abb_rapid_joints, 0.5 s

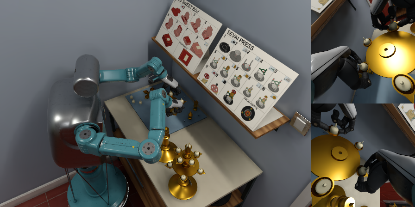R joints 103 33 -72 106 64 -90 60, 550 -100 278, 0 0 -100, 99 17 0, 14, tips 16 26 107, 17 67 107, 6 44 63. L joints 81 13 -40 95 45 -103 27, 574 58 279, 0 1 -100, -90 44 0, 14, tips 16 -26 107, 17 -66 107, 6 -45 63. Torso joints 247. Base. Camera 232 -1031 1347, 16 69 -71, 97 -23 -1
T_ROB_R: MoveAbsJ [102.8,32.6,-72.2,106.1,64.2,-90.3,60.1], vmax, fine, tool0;
T_ROB_R: g_MoveTo 14.2;
T_ROB_R: Set_thumb [16.4,26.2,106.9];
T_ROB_R: Set_index [17.4,66.5,107.0];
T_ROB_R: Set_middle [6.2,44.3,63.5];
T_ROB_L: MoveAbsJ [80.7,12.8,-39.6,95.2,45.2,-103.5,26.6], vmax, fine, tool0;
T_ROB_L: g_MoveTo 14.3;
T_ROB_L: Set_thumb [15.9,-26.1,106.8];
T_ROB_L: Set_index [17.4,-66.3,107.1];
T_ROB_L: Set_middle [6.1,-44.6,63.2];
Set_torso [246.6];
Set_base [0.0,0.0,0.0];

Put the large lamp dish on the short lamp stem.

T_ROB_R: MoveAbsJ [98.6,51.9,-68.0,116.0,70.9,-83.8,46.7], vmax, fine, tool0;
T_ROB_R: g_MoveTo 0.4;
T_ROB_R: Set_thumb [18.4,39.2,99.9];
T_ROB_R: Set_index [19.4,54.7,101.4];
T_ROB_R: Set_middle [6.2,45.3,62.5];
T_ROB_L: MoveAbsJ [92.0,7.9,-61.0,95.9,50.9,-98.2,53.0], vmax, fine, tool0;
T_ROB_L: g_MoveTo 0.3;
T_ROB_L: Set_thumb [18.2,-39.9,100.6];
T_ROB_L: Set_index [19.3,-53.3,101.1];
T_ROB_L: Set_middle [6.0,-44.1,63.6];
Set_torso [247.5];
Set_base [0.0,-0.1,0.0];
